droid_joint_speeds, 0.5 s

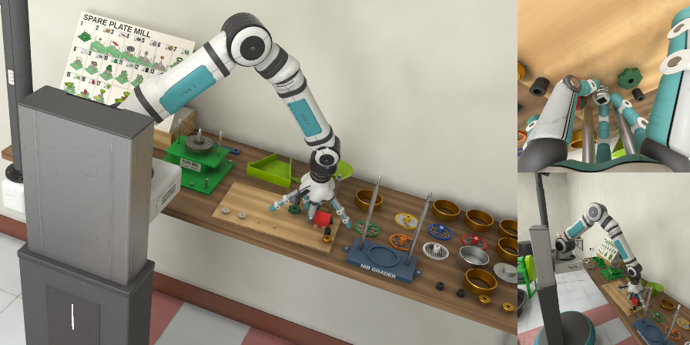R joints 52 43 102 25 32 -84, 450 -403 32, 24 7 -97, 95 19 25, 27, tips 0 -23 147, 112 -36 129, 11 15 148, -13 19 148, -113 -37 129. Torso joints 703. Base. Camera -1106 -655 1119, 82 22 -53, 34 -93 13

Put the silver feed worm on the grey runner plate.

[0.00, 0.00, 0.00, 0.00, 0.00, 0.00, 0.94, 0.000, 0.023, -0.009, -0.019, 0.006, 0.014, -0.001, -0.004, -0.008, 0.011, -0.016, -0.008, 0.019, 0.006, 0.015, 0.000, 0.000, 0.000, 0.000]
